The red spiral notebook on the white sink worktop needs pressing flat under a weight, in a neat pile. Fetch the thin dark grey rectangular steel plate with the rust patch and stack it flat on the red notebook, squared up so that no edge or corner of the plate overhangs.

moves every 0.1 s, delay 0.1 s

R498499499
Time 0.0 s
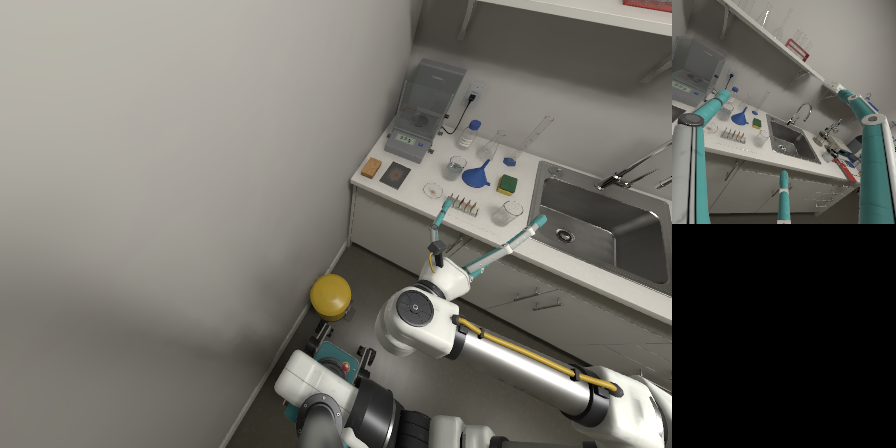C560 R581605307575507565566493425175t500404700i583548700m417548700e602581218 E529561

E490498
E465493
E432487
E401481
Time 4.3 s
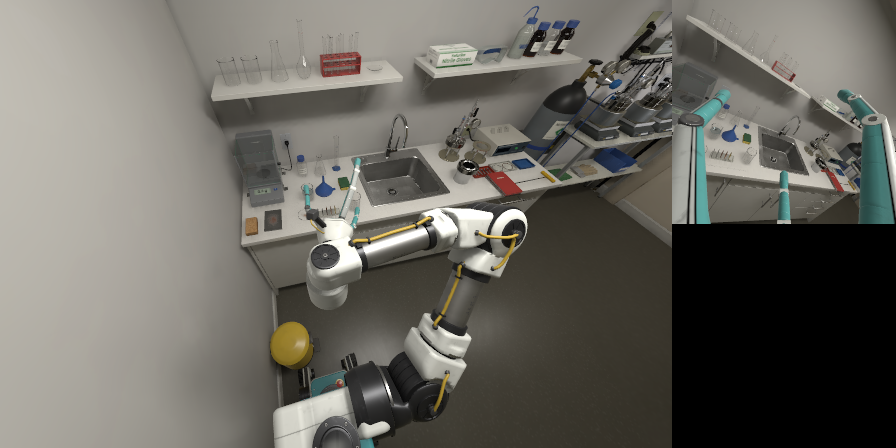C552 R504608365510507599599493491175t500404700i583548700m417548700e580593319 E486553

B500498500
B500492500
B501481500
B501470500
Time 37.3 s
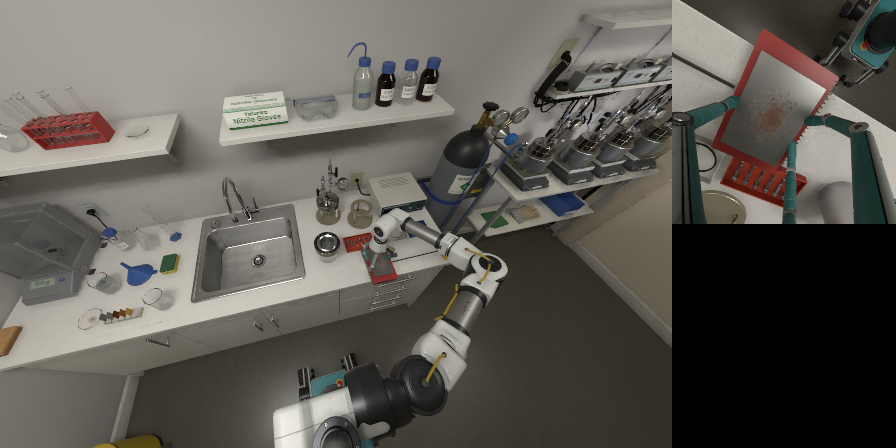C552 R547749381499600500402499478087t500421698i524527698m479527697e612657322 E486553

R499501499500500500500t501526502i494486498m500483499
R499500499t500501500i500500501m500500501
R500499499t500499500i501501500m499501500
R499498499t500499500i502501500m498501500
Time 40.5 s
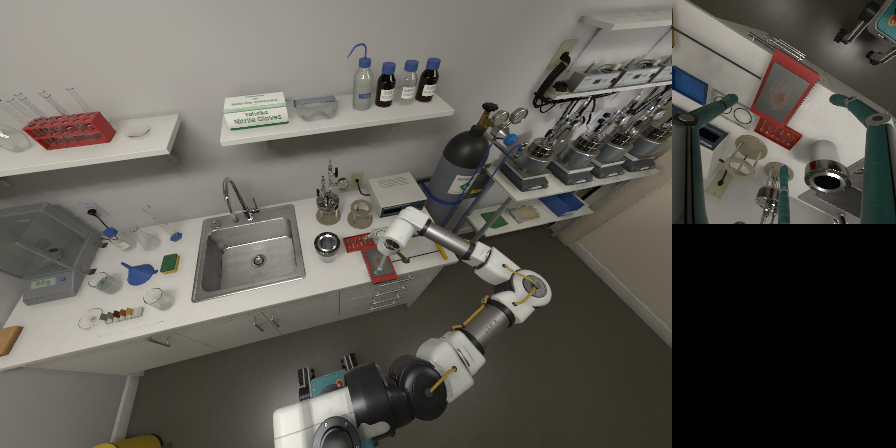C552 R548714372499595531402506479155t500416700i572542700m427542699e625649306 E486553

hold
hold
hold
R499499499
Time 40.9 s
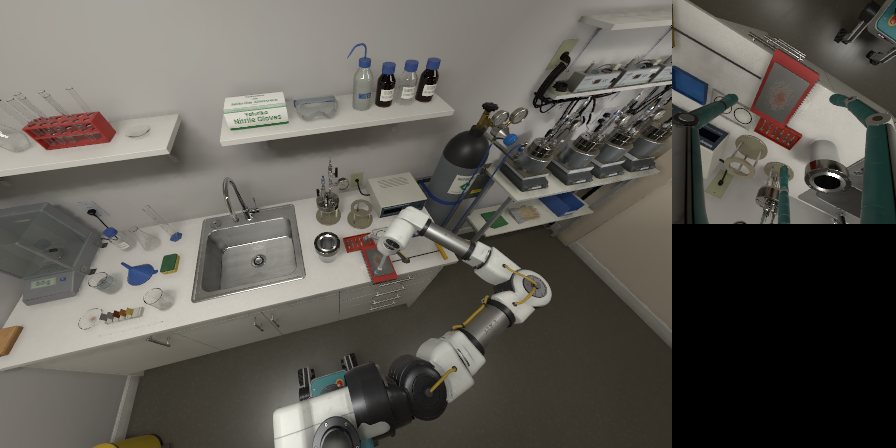C552 R548713372499595531402506479155t500416700i572542700m427542699e625648306 E486553

hold
hold
hold
hold
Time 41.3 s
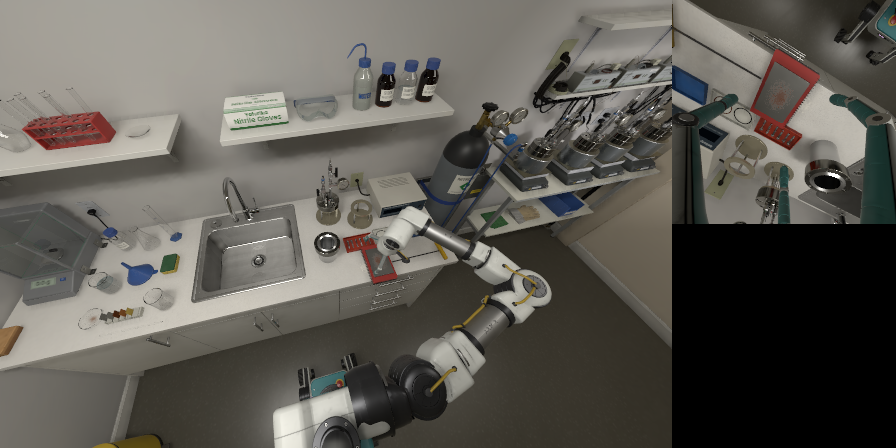C552 R548714372499595531402506479155t500416700i572542700m427542699e625648306 E486553

done
